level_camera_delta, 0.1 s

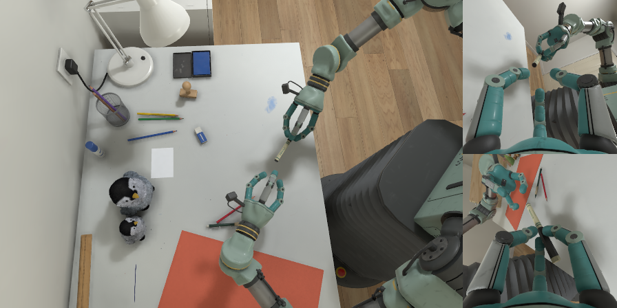R 203 817 326, -38 52 -77, 23 85 46, 11, tips 0 -13 147, 12 7 147, -12 7 147. L 133 812 190, 44 13 89, 6 -99 12, 39, tips 0 28 147, 24 -14 147, -23 -14 146. Camera 962, 2 95 31, 100 -2 0

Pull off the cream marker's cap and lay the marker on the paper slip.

R500500500500500500489t500500500i487499495m512499495 L499508516505506498501t500500500i500500500m500500500
